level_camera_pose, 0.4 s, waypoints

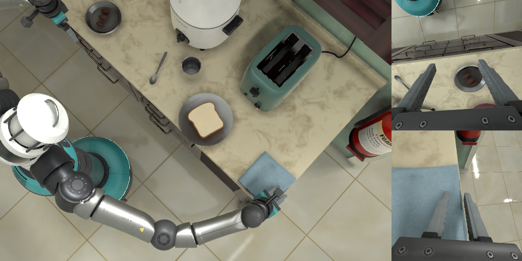R 305 1364 56, 56 76 34, 59 -8 -80, 27. L -427 1199 587, 0 100 0, -69 0 72, 80. Camera 2188, 1 98 20, 100 -1 0
R576841264556576534559492420027 L393800397500600500431500572080

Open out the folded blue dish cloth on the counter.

R576843264
